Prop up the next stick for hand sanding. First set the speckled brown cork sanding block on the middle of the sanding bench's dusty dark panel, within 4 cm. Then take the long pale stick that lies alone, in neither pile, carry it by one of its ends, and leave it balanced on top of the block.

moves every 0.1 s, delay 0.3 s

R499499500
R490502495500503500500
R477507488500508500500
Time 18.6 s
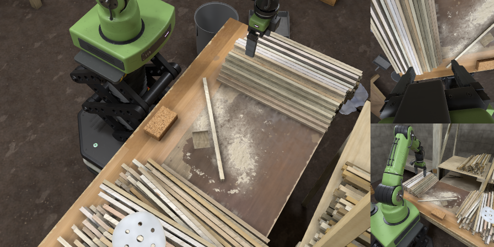C557 R561735470500600500444500417094e506643481

R467511482500513499500
R462512479500517499500
R462513479500518500500
R464512481500518500500
R466511482500519500500
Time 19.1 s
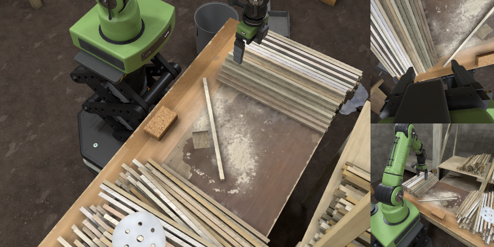C557 R551739464501600500433500426094e502640478

R467511482500519500500
R468511483501518501500
R470510484501518500500
R470510484500519500500
R470510484500519500500
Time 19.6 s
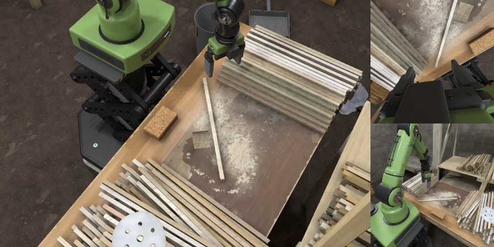C557 R532747455500600500411500454094e495637473

R471510484500518500500
R470510484500518500500
R470510484500518500500
R470510484500519500500
R470510484500519501500
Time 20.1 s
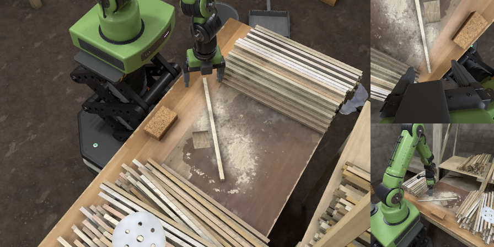C557 R517753446501600500401501487094e491637466

R469511483500518501500
R468512483500518500500
R467514483500519500500
R468519483500518500500
R469525483500517500500
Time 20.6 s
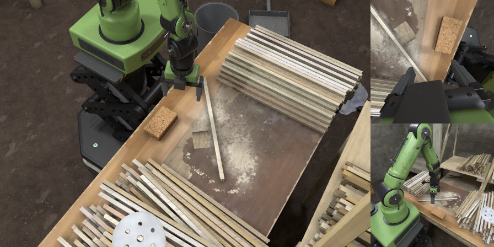C557 R502758438500600500402500519094e488639458

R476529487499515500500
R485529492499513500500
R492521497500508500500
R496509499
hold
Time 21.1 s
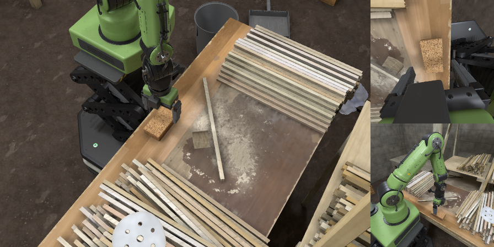C557 R485772430500600500415500552094e485648443

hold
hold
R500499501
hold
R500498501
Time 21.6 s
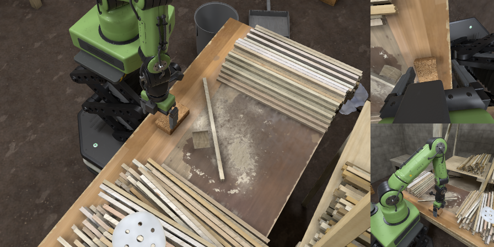C557 R484776429500600500417500556094e485654439

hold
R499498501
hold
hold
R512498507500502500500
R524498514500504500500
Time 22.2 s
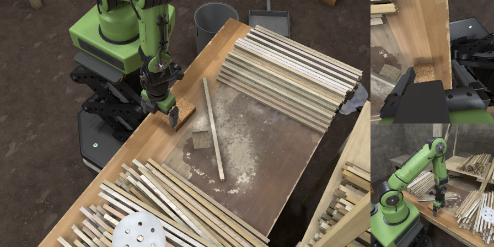C557 R484776429500600500417500556094e485653439

R531500519500505500500
R530504519500505500500
R521512513499504500500
R510520506
R503520502500501499500
R500515501
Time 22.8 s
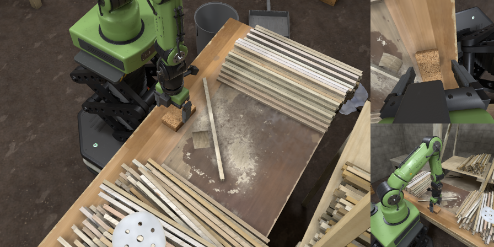C557 R496777436500600501421499561094e494654445

R499507500
hold
hold
hold
hold
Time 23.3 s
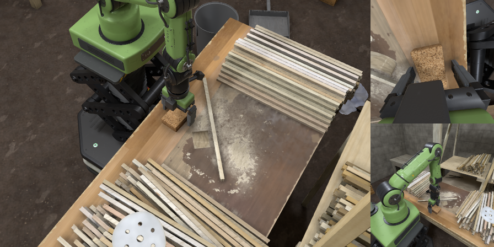C557 R499786437500600500423500563094e499662442

hold
R499499500
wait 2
R499499500500500500460
R499499500500500500460
R500499500500500500460
hold
R499499500500500500460
R499499500500500500460
R499499500500500500460
R499499500500500500490
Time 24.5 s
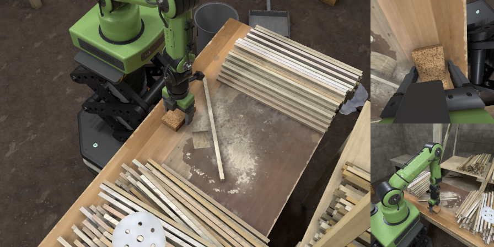C557 R499786437500600500423500563077e499662442

R499499500500500500490
R499499500500500500490
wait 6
R500486500
R502473499
R514468493500501500500
R527471485
R537479479500502500500
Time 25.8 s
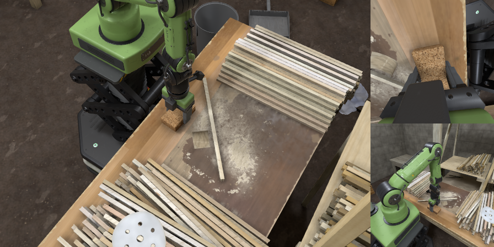C557 R499784437500600500423500563061e498660443

R542489476500502500500
R544496475500502500500
R545498475500502499500
R544499476500502499500
R544500476499502499500
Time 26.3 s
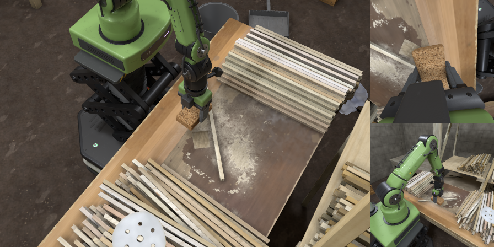C557 R512771430500600500424500565061e498653449

R544502476499502499500
R543506476
R537512479499501500500
R531517482499502499500
R520521489
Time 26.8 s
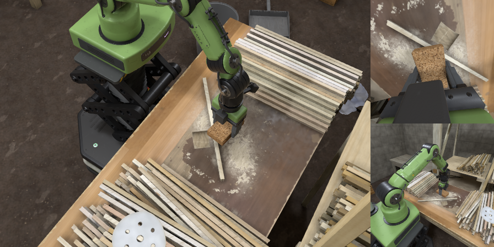C557 R538772415500600501427500568061e506666446

R508523494
R502519498
R500513499500500500500
hold
R499501501
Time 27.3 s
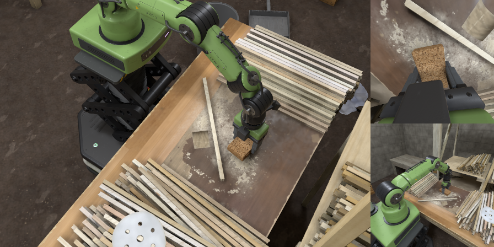C557 R552782407500600500428500570061e512686442

hold
R499499500
R499499500500500500521
hold
hold
hold
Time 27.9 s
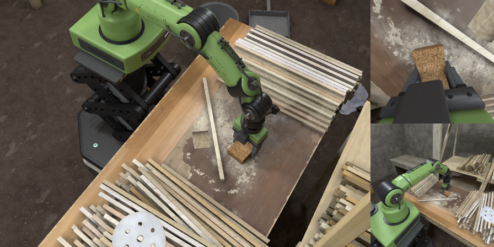C557 R552785406500600500428500570061e512689442

hold
hold
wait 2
R499482500
R498466503500498500500
R490464518500493500500
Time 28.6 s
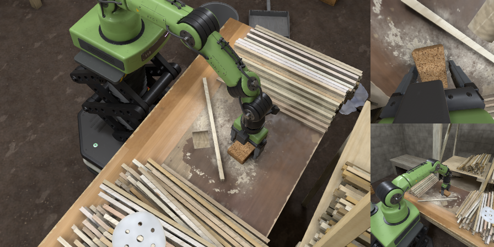C557 R552786406500600500428500570082e512689442

R482472534500488500464
R478482544500484500500
R476492547500482500500
R476498547500481500500
R477499545501481501500e501478524
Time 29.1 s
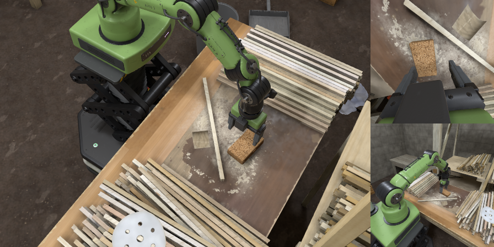C557 R549773414500600500422500562082e510672447

R477499545501481501500
R477499544500481500500
R477499545500481500500
R476499546501481501500
R476503545501482501500
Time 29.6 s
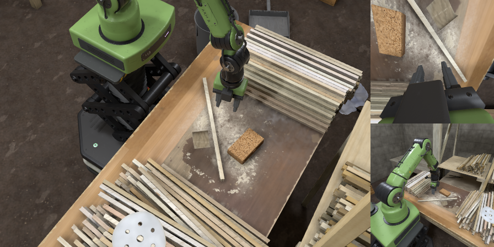C557 R537771439500600500405500532046e509657459

R478508542500485500500
R483515532500488500500
R489520521500491500500
R494514510
R497504503500499500500
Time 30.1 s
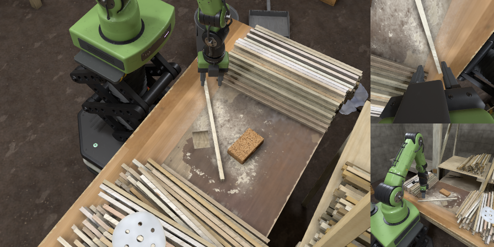C557 R526773463500600500400500498046e511651470

hold
R499499499
R500500499
R499509499
R499517499
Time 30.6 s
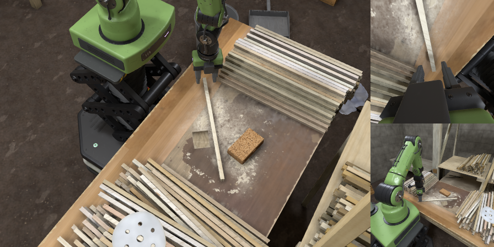C557 R523779469500600500400500490046e515655472

R500517499
R499511500
R498505500
hold
hold
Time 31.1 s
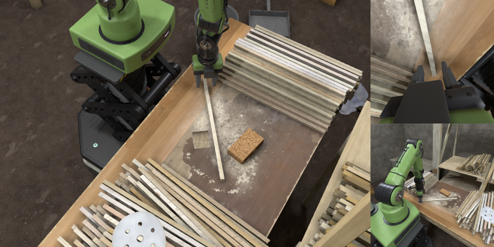C557 R523785469500600500400500490046e518661471

hold
R499499500500500500460
R499499500500500500460
R499499500500500500460
hold
R499499500500500500464
hold
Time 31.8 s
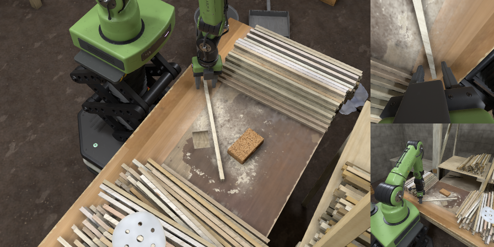C557 R523786469500600500400500490043e519663470

hold
hold
R499493500
R499482500
R499473499
R499469499
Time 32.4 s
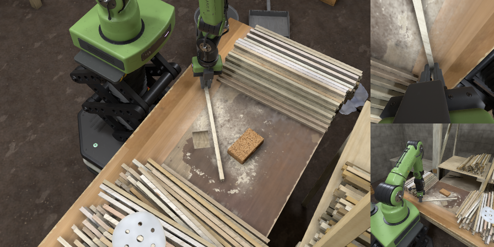C557 R523786469500600500400500490011e519663470

R499475500
R499488500
hold
hold
hold
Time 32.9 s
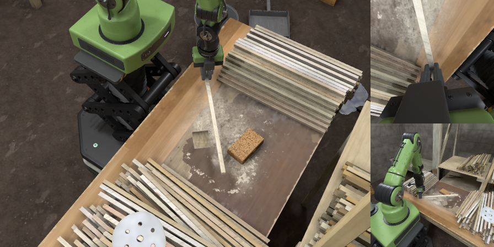C557 R523774469500600500400500490011e512651473

R499498487500493500500
R499497474500487500500
R499497469500484500500
R499497471500483499500
R499498473500483499500
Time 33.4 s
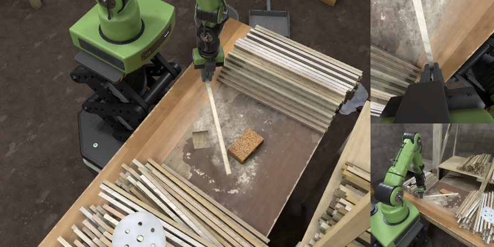C557 R523774465500600500401500483011e511651472

R499498474500483500500
R500498474499483500500
R499498474499483500500
R499500473500483500500
R500503472500483500500
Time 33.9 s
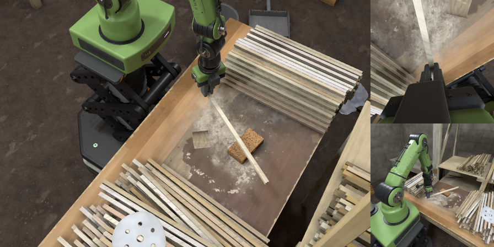C557 R523773450500600500412500453011e508652463

R500508477499487499500
R499512485499492499500
R499511493
R499508498500499500500
R499504500
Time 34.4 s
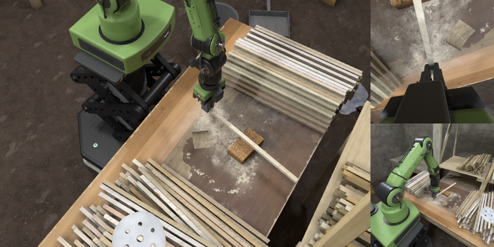C557 R523776437500600500429500430011e506656456

hold
hold
R499499500500500500535
hold
hold
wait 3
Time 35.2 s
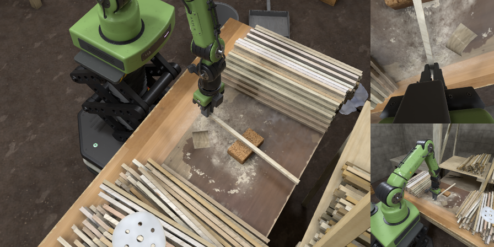C557 R522779435500600500430500428011e508659454

hold
hold
R500492500
R500480500
R497469502500500500540
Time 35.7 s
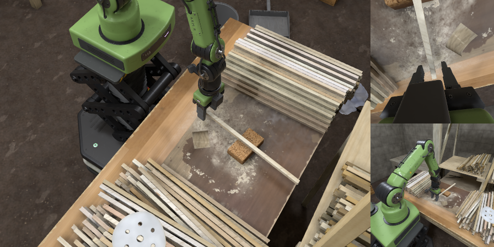C557 R522779435500600500430500428046e508659454

R494461505500500500540
R490460509500500500540
R485465513501500500540
R484472514501500500540
R484477513500500500537
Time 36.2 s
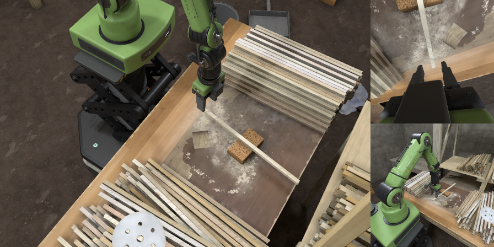C557 R521765437500600499430500428046e503650458

R488484510
hold
R499498501
hold
hold
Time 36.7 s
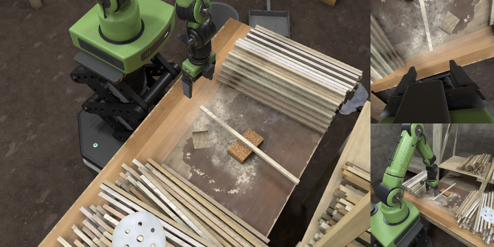C557 R514753443501600500430500428090e492637466

hold
hold
hold
hold
hold
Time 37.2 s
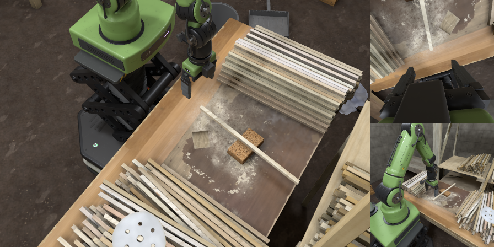C557 R514753443500600500430500428094e492637467

hold
hold
hold
hold
hold
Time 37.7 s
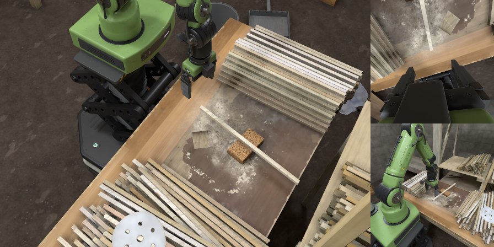C557 R515753443500600500430500428094e492637467

done
